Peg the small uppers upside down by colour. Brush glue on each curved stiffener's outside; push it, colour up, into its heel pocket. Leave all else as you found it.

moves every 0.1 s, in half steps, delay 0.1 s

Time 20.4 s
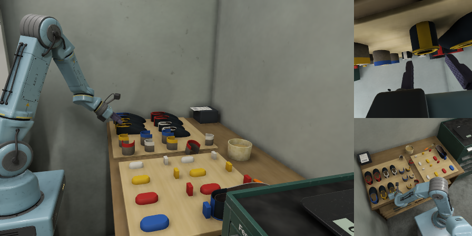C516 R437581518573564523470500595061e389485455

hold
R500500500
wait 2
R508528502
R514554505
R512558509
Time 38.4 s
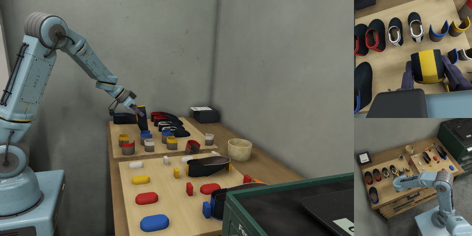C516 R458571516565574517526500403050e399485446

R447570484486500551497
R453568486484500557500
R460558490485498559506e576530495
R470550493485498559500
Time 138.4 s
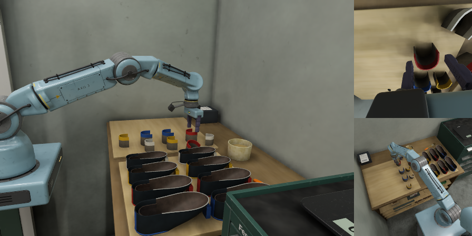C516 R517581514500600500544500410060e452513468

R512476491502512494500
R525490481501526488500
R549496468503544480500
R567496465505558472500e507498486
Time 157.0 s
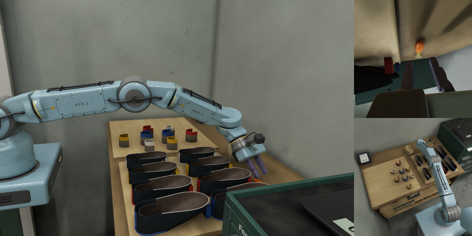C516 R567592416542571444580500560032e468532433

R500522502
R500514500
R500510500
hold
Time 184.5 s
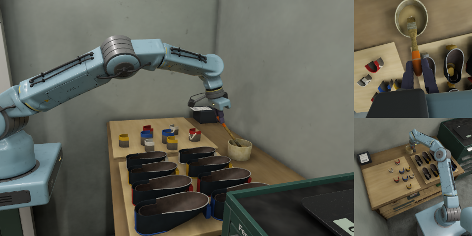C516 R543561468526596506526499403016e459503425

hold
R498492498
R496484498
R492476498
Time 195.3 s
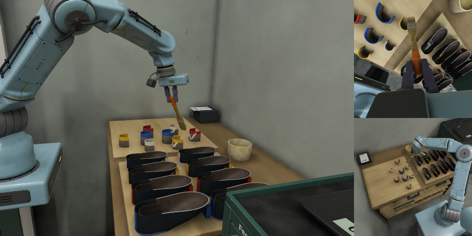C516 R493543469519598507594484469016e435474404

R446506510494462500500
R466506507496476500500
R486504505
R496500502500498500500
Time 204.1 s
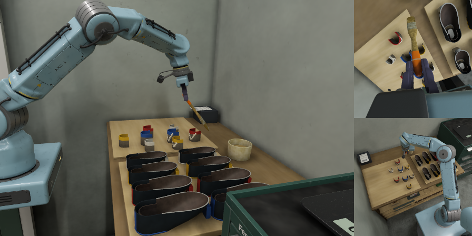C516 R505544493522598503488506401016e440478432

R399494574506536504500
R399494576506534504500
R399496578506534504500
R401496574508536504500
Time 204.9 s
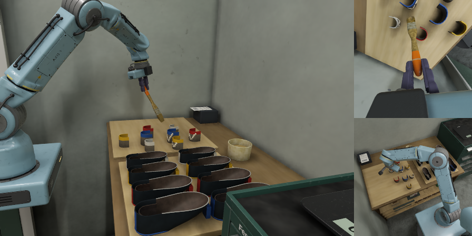C516 R464542524518598503441513420016e426469448

R420504559506530502500e476498543
R444508542504520500500e483502531
R467508523502512500500
R486506511
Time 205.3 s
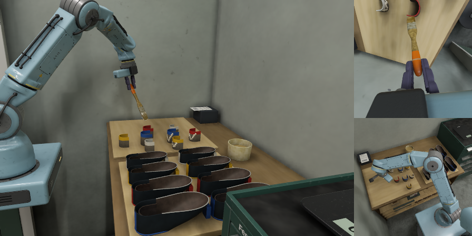C516 R448543536517598503426515434016e421469458

hold
R502500500502500500500
hold
hold
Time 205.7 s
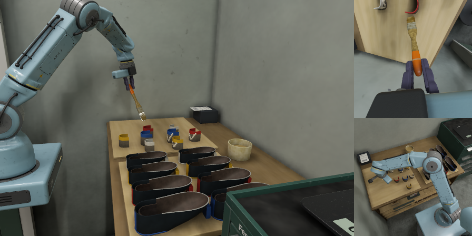C516 R447544536517598504426515435016e421469458

hold
R500512498
R502524498500502500500
R508530496
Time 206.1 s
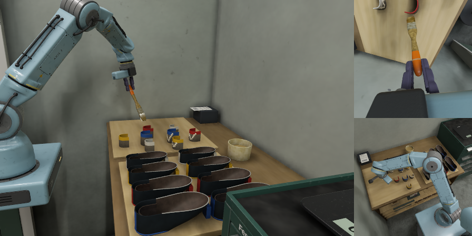C516 R447546536517598503426515435016e421469459

R510530492
R509522488
R507514486498496500500
R495514478496478502500
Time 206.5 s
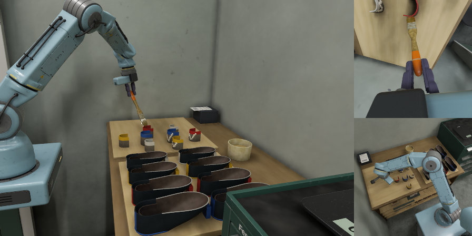C516 R450551534517598503426515434016e423471458

R481522471494458504500
R478522465494448504500
R482524461494446502500e515498465
R486524459492448502500e517500465
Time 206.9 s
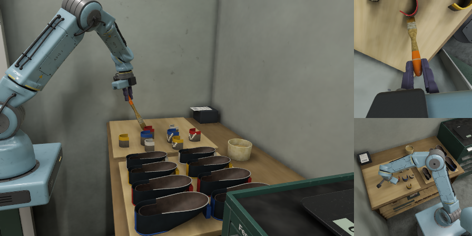C516 R446556527514599504449511414016e424470454

R490522458492448502500e515500469
R492504458492448502500e507492466
R496486458492448502500e498486460
R498476458492448500500e496486458
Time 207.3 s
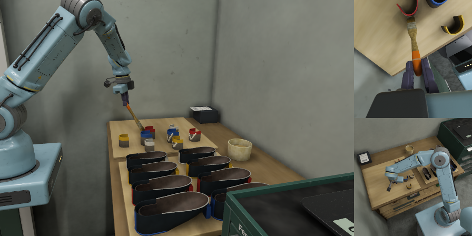C516 R444557517511599504492505400016e427468444

R502478458492446500500
R506478458492446498500
R510480458492448498500
R514496461492448498500
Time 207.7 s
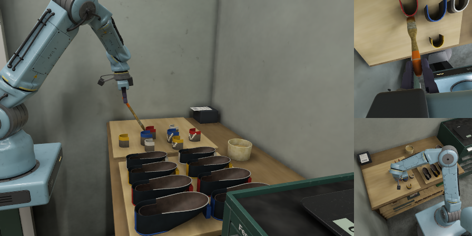C516 R445552508511599503532499405016e425465435

R520516463494446498500e519510467
R525524465494446498500e525514469
R527524465494448496500e521514471
R527524469494446496500
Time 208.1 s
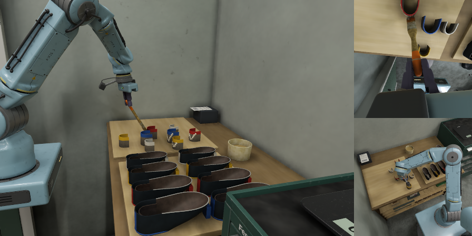C516 R450557500512599503567494426016e429467428

R529522471494446496500
R533506473496448494500
R535486476496448494500
R535476480496448494500e506504464
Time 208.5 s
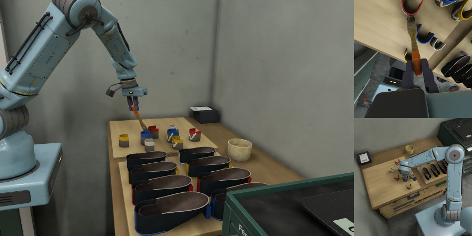C516 R456559494514599504588489454016e432469423

R537476484496446494500
R539478484498446494500
R538480488498450494500
R524488495498470496500
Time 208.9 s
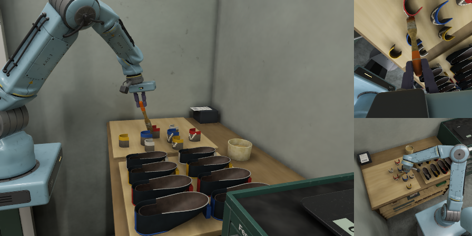C516 R465553490517598508599483497016e433471415

R508494502
R500486496
R499474488
R499464484
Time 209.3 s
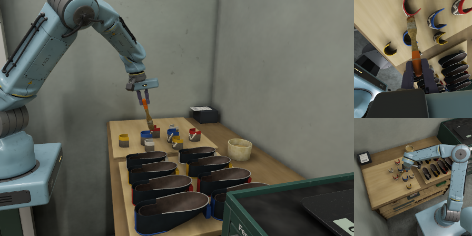C516 R466549489517598509598482501016e432470413

R499464486e483490479
R500478490e491496484
R500492496e498498494
Re500500498
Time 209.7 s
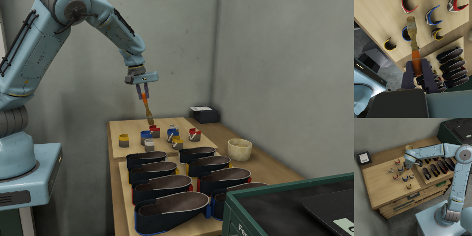C516 R466544487517598509598482501016e429468411

R500500500
hold
hold
R524494491504512502500
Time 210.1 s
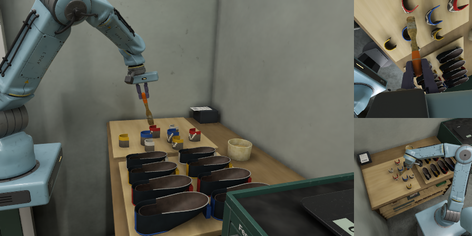C516 R466544487517598509598482501016e429468411

R551490480506526502500
R581494466508544504500
R604500459508558504500
R616504457510564502500
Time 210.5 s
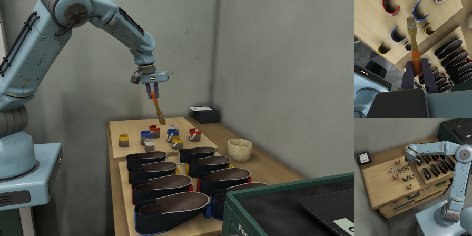C516 R483543480517598509594486470016e433471409

R619504463512564501500e540536502
R621504467512564499500e546542510
R623506469510564500500e549546518
R621506475510562498500
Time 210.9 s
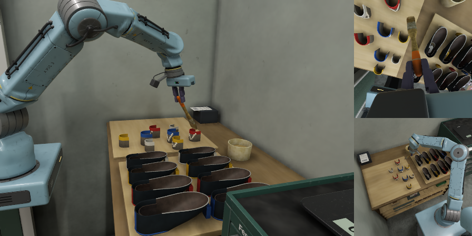C516 R506544473520598508573491432016e440478410

R623508479512560497500
R615514483510554496500
R603522486508548496500
R576538495506534496500
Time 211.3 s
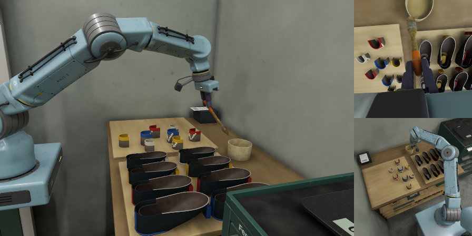C516 R532547468524597506538497407016e451489418

R548552500504518498500
R526548503
R514538503e516528501
R508528504e512522497
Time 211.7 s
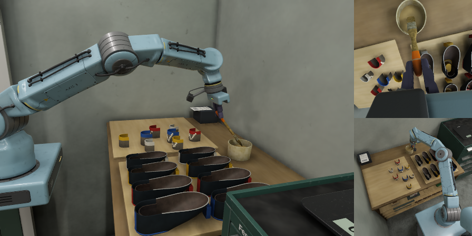C516 R541557468525597505526499403016e458500424

R508522502
R504514502
R502508502
hold
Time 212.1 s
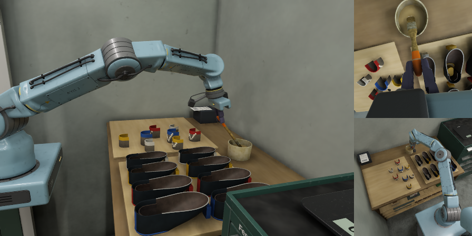C516 R543561468526597506526499403016e460504424

hold
R496492498
R494484498
R494476498
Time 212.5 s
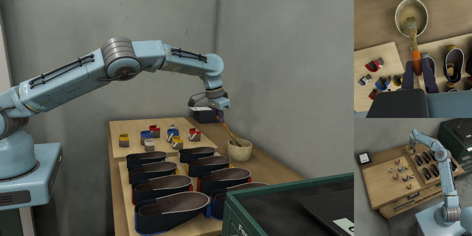C516 R542560468526597506526499403016e459504424

R494474498
R492474498
R488472499500502500500
R474464507500506500500
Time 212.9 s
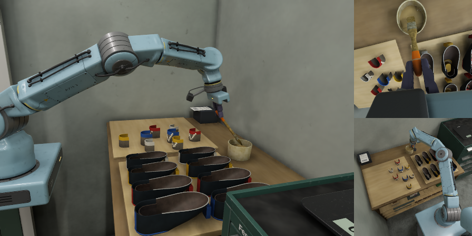C516 R541554468526597506526499403016e458500423

R455456518502512502500
R427460533504522504500
R408472546504530504500e458438498
R396482557504534504500e456442506
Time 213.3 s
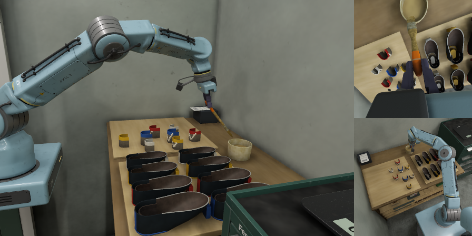C516 R526546475525597504510502401016e449487422

R391490561506538506500e455446514
R387494563506540506500e455450520
R387494563506540506500
R389496561508540506500
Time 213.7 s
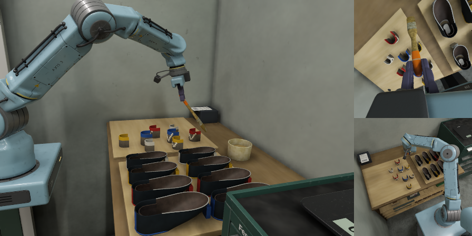C516 R504544486522598502484505401016e442478425

R389496561508540506500
R389494561508542504500
R389494561508542504500e457470532
R387494561508544504500e457472532
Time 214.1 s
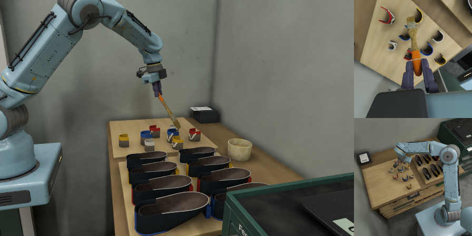C516 R480543500519598502454510412016e431469431

R388496559508544504500e455474534
R396498555508540502500e459478534
R410502546508536502500e465484530
R437504533506526502500e477492521
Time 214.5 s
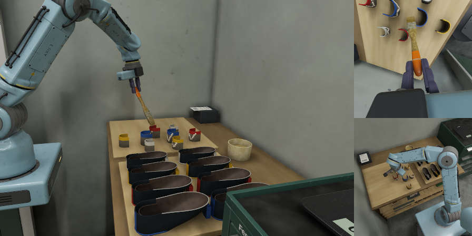C516 R456542512518598502429514431016e422464439

R461506520504516500500e489496515
R482504509502508500500e494498506
hold
hold
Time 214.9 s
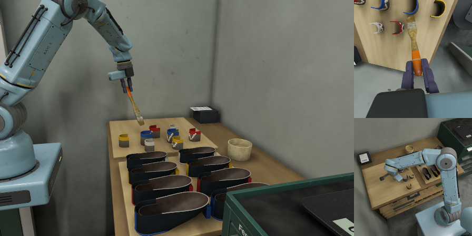C516 R448543516517598502422515440016e418462442

hold
hold
R504510500
R506522498
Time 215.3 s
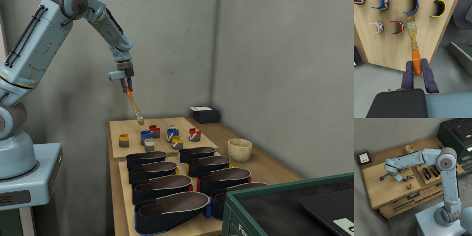C516 R449543516517598502422515440016e418462442

R508530494
R510530490
R509522488
R505514488500496500500
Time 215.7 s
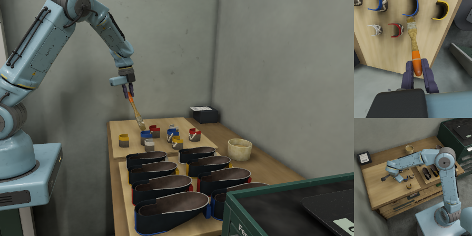C516 R450550515517598502422515439016e420464443

R491516480498476502500
R479524471494456504500
R478526463492448504500e511500470
R480526461492448504500e513502465
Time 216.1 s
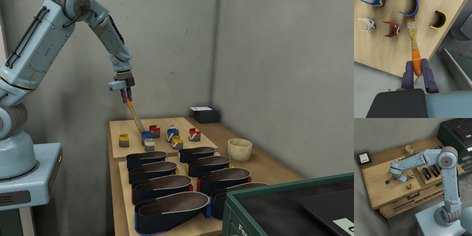C516 R447554509515599503441512420016e422464438

R484528459492448504500e513502467
R484524459494448502500e509500468
R488504456492446502500e500494462
R492484456492446502500e490490456
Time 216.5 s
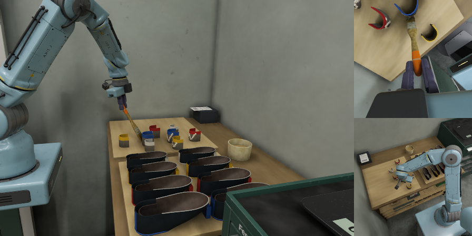C516 R444559500512599504472507404016e424464433

R496476456492448500500e486488453
R500474456492448500500
R504474456492448500500
R508478458492448500500
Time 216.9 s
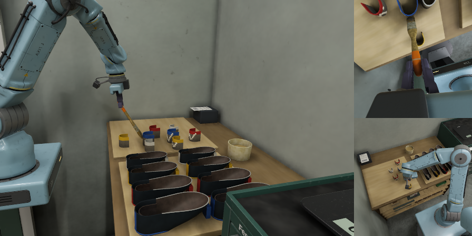C516 R444554491510599503512501401016e421462423

R514498459494446498500e502504460
R518518461494446498500e518514463
R522526461494446498500e523518467
R525526465494448496500e521518469
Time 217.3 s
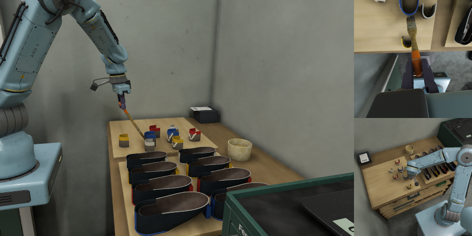C516 R447554482511599502551496414016e421462414

R527528467494448496500e521520471
R531524467494446496500e521520471
R533504471494446494500e511514466
R533484473496448494500
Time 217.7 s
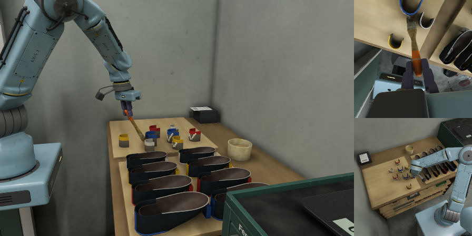C516 R454559474513599503580491441016e426467407

R535476476496448494500
R539474480496448494500
R539474484496446494500
R538476488498450494500
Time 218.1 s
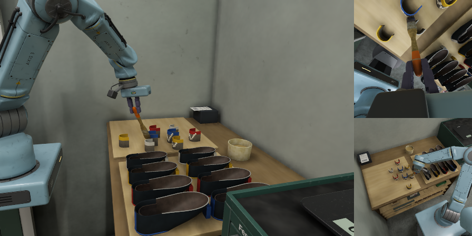C516 R462554469517598505596485478016e426468399

R524486495500470498500e511514480
R510494500500490500500
R500486498
R498474492
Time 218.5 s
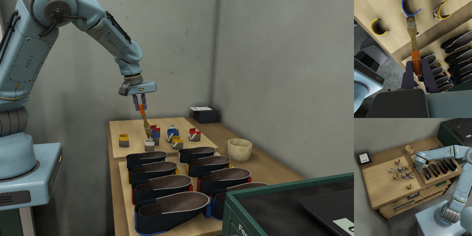C516 R466551468517598508598483496016e427470395

R497464486
R499464484
R500476490
hold
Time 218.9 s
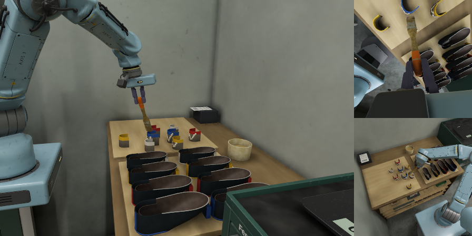C516 R466544465518598508598483496016e422468393

hold
hold
hold
R524498497502512500500
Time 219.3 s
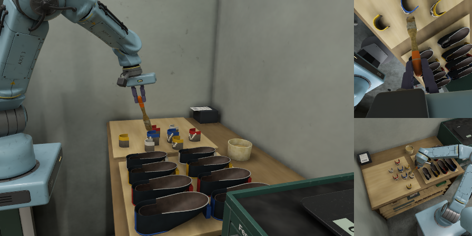C516 R466543465517598508598483496016e421467392

R552496494504526502500e520512505
R586498494508544502500e538522510
R610500495510558502500e549530520
R622504497512562501500
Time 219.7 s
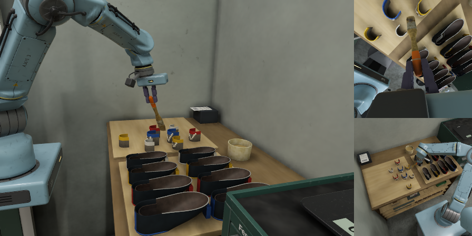C516 R483543464518598508593486465016e429472395

R624506501512562499500
R622504505512562499500
R622504509512562499500e562548547
R624506509510560498500e564556551
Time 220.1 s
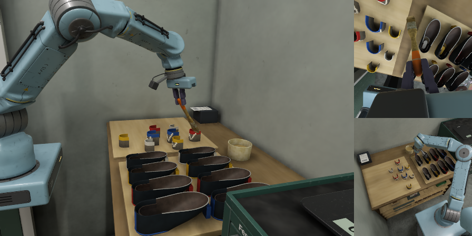C516 R507544464520598508571491430016e438478402

R623508513510558496500e561560561
R613514515510552496500e555564566
R601522514510546496500e551566564
R575538511506532498500
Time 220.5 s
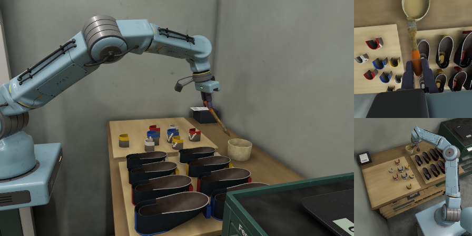C516 R532547466524597506537497407016e452491414

R548550508502516498500
R526548505502506498500
R514538503
R508526504
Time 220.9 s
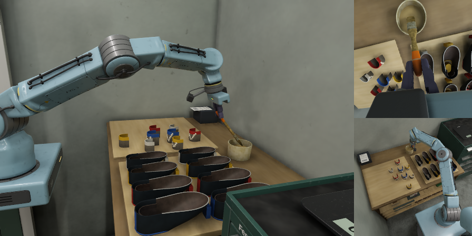C516 R541557467525597506526499403016e459502422

R506522504
R504516502
R502508500
hold
